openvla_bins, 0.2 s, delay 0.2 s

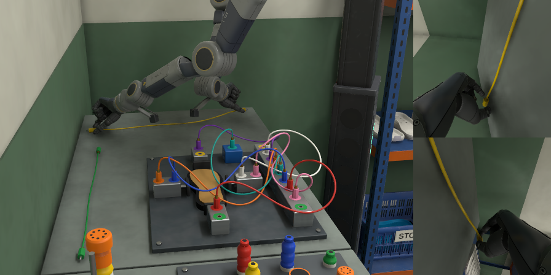R 116 -100 1713, 73 49 48, -25 -46 85, 2, tips 12 35 124, 16 59 126, 7 45 63, -10 43 56, -22 41 51. L -364 -33 1612, -71 68 16, 24 46 -86, 15, tips 15 -25 124, 15 -67 125, 6 -42 71, -10 -41 64, -22 -40 57. Base. Camera 593, 0 -93 -38

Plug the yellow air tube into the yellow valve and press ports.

128 127 128 128 128 128 0 128 128 128 128 128 128 128 128 128 128 128 128 128 128 128 128 122 125 128 128 128 36 127 127 128 128 128 128 128 127 129 128 128 128 128 128 128 128 128 128
